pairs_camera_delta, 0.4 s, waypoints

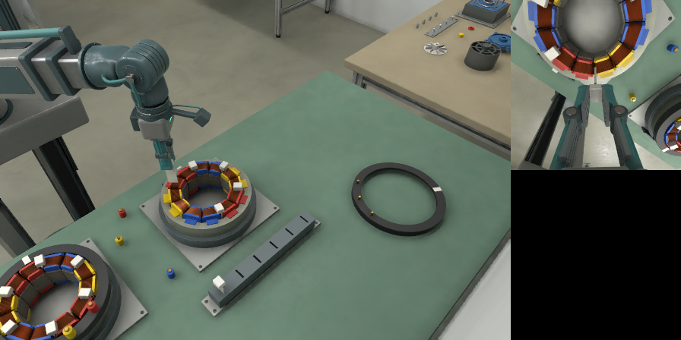R -190 -23 835, 2 69 72, -5 72 -69, 15. Base. Camera 767, -1 -69 -73

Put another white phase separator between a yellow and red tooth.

position x=-4 y=+15 z=+21 rotation rx=+0.5 ry=-0.8 rz=-0.5 grip=-15 | base forward=+0 left=+0 turn_left=+0.0
